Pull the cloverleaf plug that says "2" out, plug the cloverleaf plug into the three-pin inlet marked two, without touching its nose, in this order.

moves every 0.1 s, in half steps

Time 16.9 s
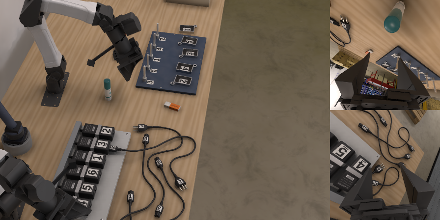C546 R451838472563577500553457427075 L472840623544589492482517597075

hold
L500496492
L500490479502504499500
L499484448504508499500
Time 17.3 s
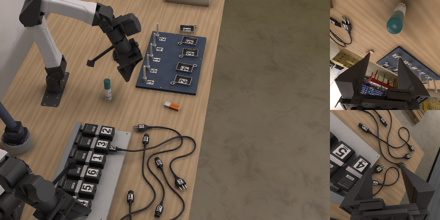C546 R451838472563577500553457427075 L472839621544590492484517597075

L497480409505512496500
L494482383507514496500
L493490375510514497500
L493498375510514499500
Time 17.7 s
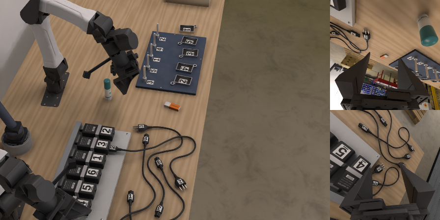C546 R451838472563577500553457427075 L472836599545589492493513599075

L493504375510516497500
L491508369510516497500
L491512369510516497500
L491514367510516497500
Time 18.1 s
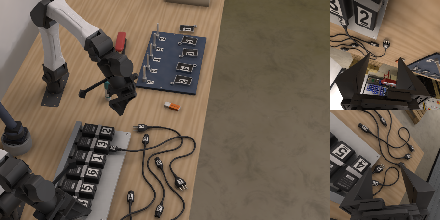C546 R451838472563577500553457427075 L471838574546588492504507600075

L491516373510516497500
L489518382508516498500
L491520394508514498500
L492522412508510500500
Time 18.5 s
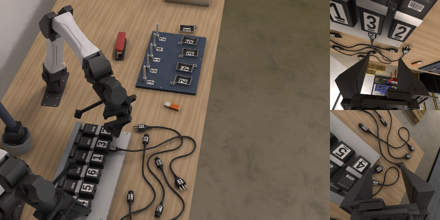C546 R451838472563577500553457427075 L469841553547588492513502599075

L496524432506508500500
L499524454
L498520473502502499500
L499516484
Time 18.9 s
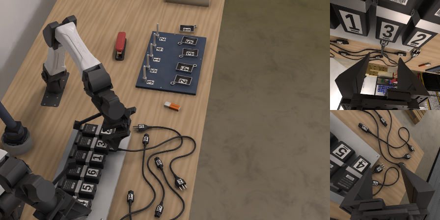C546 R451838472563577500553457427075 L469845545547588492516500599075

L499510490
L500506494
L501504498
hold
hold
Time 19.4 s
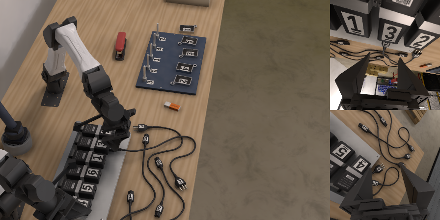C546 R451838472563577500553457427075 L469845544547588492516501599075

L498506499502500499474
L497508497
L494510495499502498466
L493518496
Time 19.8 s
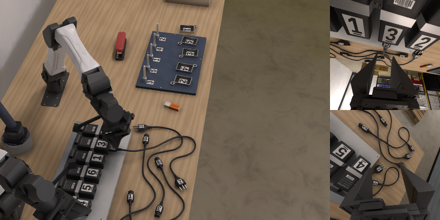C546 R451838472563577500553457427075 L468847544548588491517501599039

L491524499501504496500
L491526499
L493524498501504496500
L496520499
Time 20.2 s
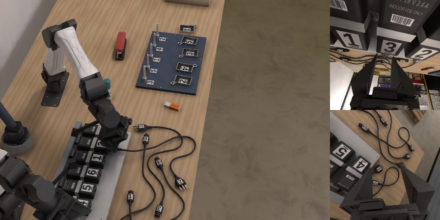C546 R451838472563577500553457427075 L466852543549587491519499598039

L498516501
L498514501
L498510501
L500506500
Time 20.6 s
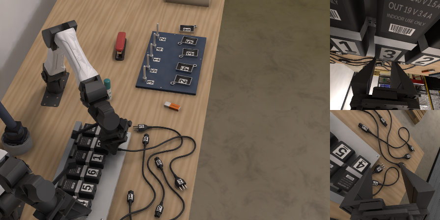C546 R451838472563577500553457427075 L466855544549587491519500598039

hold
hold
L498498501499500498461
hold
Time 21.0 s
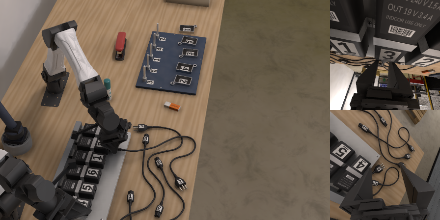C546 R451838472563577500553457427075 L466855544549587491519500598022

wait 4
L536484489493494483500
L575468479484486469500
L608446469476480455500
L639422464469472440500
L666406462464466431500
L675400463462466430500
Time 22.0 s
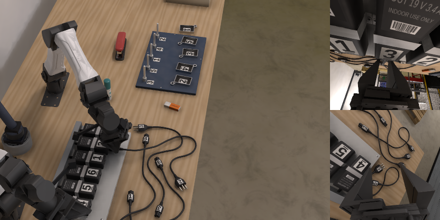C546 R451838472563577500553457427075 L472854544556582492515500599021

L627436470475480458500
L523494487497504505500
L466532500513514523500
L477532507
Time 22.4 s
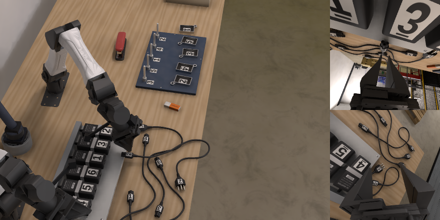C546 R451838472563577500553457427075 L478851541557581488515504599005

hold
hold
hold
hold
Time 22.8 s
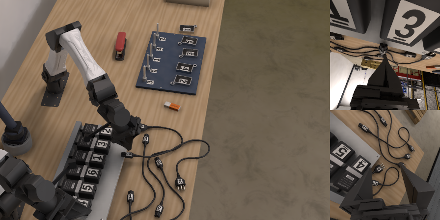C546 R451838472563577500553457427075 L478852541557581489515503599000

L502500499504498505540
L505498496508496512540
L505500490515496521533
L507502489518494524500
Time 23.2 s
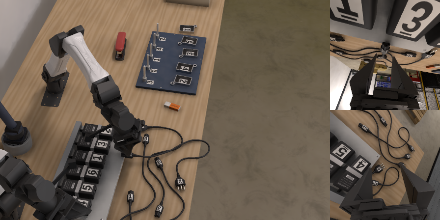C546 R451838472563577500553457427075 L479851540550587495513498599041

L508504493517494520500
L505504496513494515500
L502506499
L502508499
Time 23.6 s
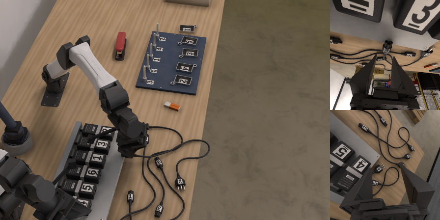C546 R451838472563577500553457427075 L480852539543590502511492599041

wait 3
L502508501
L504514505499500502500
L504526505
L502536508501500504500
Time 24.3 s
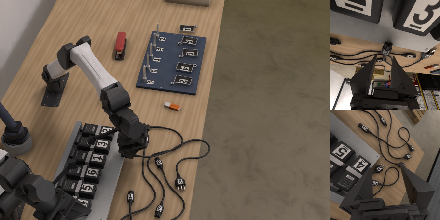C546 R451838472563577500553457427075 L481854540542591502511493599041

L499528504
L501516502
L501510502
hold
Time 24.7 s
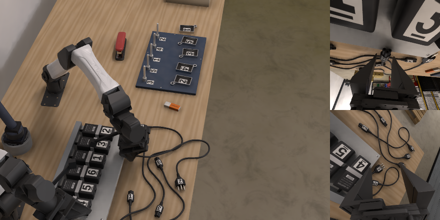C546 R451838472563577500553457427075 L480858540542591503510492599041

L498502501500500500460
L500502500500500500460
L503502503500500500471
L500500500
hold
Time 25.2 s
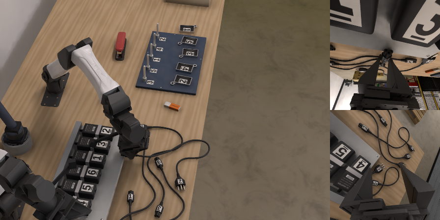C546 R451838472563577500553457427075 L480858540541591503511492599021

hold
L500490506
L499480511
L501472523497502497500
L505470536494504494500
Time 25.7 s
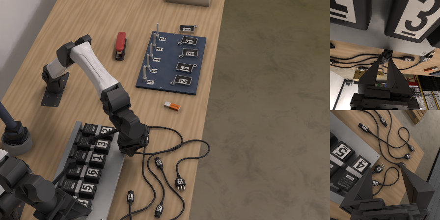C546 R451838472563577500553457427075 L480856543542591502511493599021

L504474549493504492500
L503482551493504492500
L497492553493504492500
L492500550494506494500
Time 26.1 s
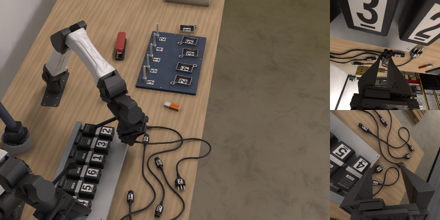C546 R451838472563577500553457427075 L480853553547588497514496599021

L488504541494504495500
L485504532494504495500
L481502520496502495500
L480500510
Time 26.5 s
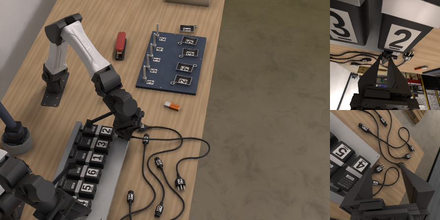C546 R451838472563577500553457427075 L477855558548587494516498599021

L487498506
L488498502
L491496499
hold
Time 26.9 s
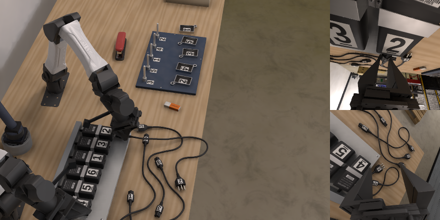C546 R451838472563577500553457427075 L475855558548587494516498599021

hold
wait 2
L496496499498500499500
L493498498
L492500500
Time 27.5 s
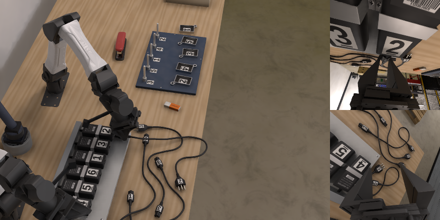C546 R451838472563577500553457427075 L474855558548587494516498599021

L494498502
L494496502
L494494500
L494496500
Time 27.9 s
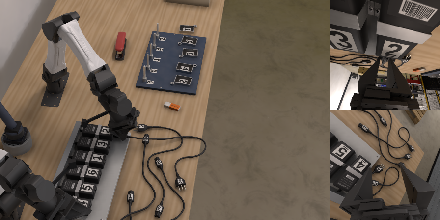C546 R451838472563577500553457427075 L473856558548587494516498599021

L490498503500500500500
L477504507502502506500
L465510515505504511500
L467510516507502510500
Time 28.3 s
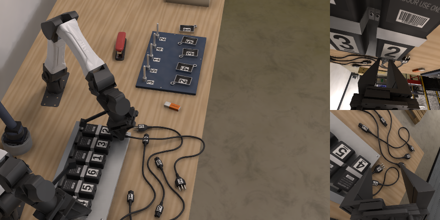C546 R451838472563577500553457427075 L471856558548588493517499599021

hold
hold
L436518530514506525500
L403526544520510538500
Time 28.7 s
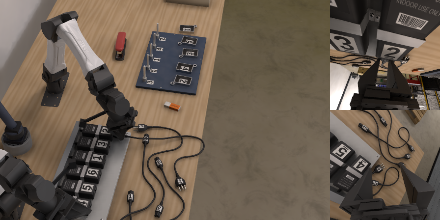C546 R451838472563577500553457427075 L470856559547588493517499599021

L376532559527512548500
L349538575533514559500
L321540592541518571500
L298542605546520582500
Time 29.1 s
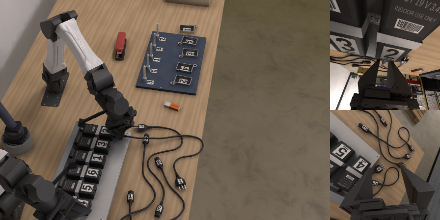C546 R451838472563577500553457427075 L468856559545589493517499599021

L286542613549520585500
L284542616552518587500
L285542618
hold
L285542618
hold
L294540613551518585500
L341538588541514565500
L395532559530510543500
L451516532517504520500
L501496510506498498500
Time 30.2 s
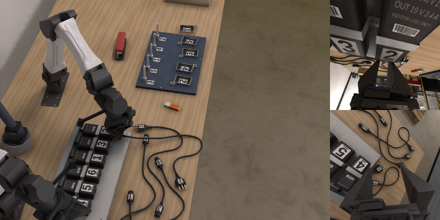C546 R451838472563577500553457427075 L469856559547588493516500599021

L530484495498494486500
L546476488494492479500
L549474483491492478500
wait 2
L522486489497498489500
L501496498501502498523
L501498502502500499500
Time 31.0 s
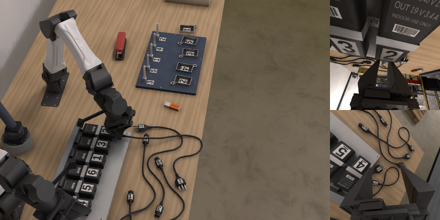C546 R451838472563577500553457427075 L469856559548587493516499599026

L501498502
L504496499
L504494501
L507486502
L509472501499500498530
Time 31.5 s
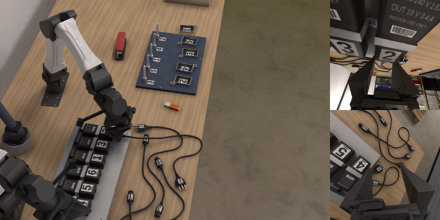C546 R451838472563577500553457427075 L469855560548588494516498599044

L507450502
L503434503
L490422509498500499500
L480416517
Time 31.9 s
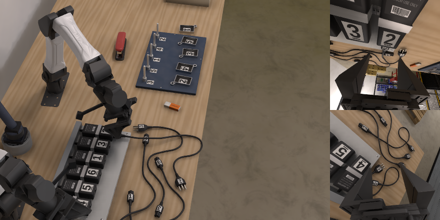C546 R451838472563577500553457427075 L469845560548587493516499599074

L469416530499500498500
L464424534
L466446531
L474468525500500500500
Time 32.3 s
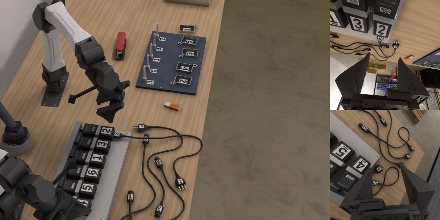C546 R451838472563577500553457427075 L463832566549587493516499599074

L485484513
L492494507
hold
hold
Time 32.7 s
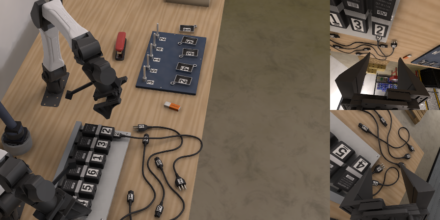C546 R451838472563577500553457427075 L462830567548587493516499599074

hold
hold
hold
hold
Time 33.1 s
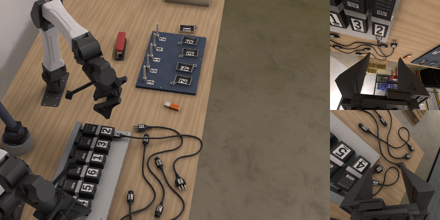C546 R451838472563577500553457427075 L462830567548587493516499599074

hold
hold
hold
hold
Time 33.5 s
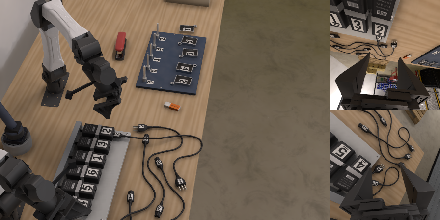C546 R451838472563577500553457427075 L462830567548587493516499599074

done
